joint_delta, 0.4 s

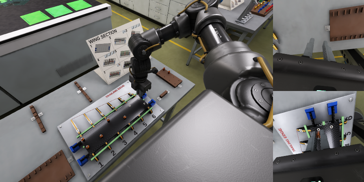R joints 93 49 -116 118 -69 -9 64, 429 -330 944, 0 -1 -100, -100 -7 0, 11. L joints 95 72 -111 123 -76 -7 -57, 371 449 973, 0 0 -100, -29 -96 0, 26. Torso joints 831. Base. Camera 108 -47 1519, 48 -39 -79, -63 -78 0

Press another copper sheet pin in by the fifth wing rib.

R469397524511490481615489 L500499500502499500503500
